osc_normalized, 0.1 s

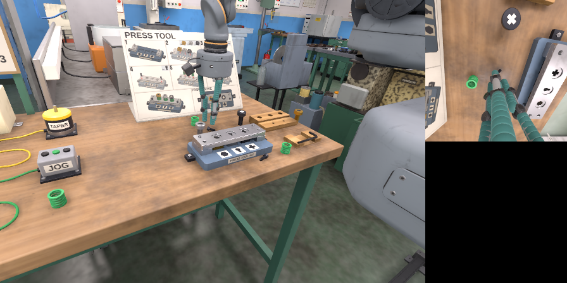R 611 72 45, 1 0 -100, -61 -79 0, 21. Camera 49 396 335, 74 -45 -50, -48 -87 7

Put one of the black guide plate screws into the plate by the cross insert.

[0.002, 0.007, -0.039, 0.000, -0.002, 0.014, 0.67]
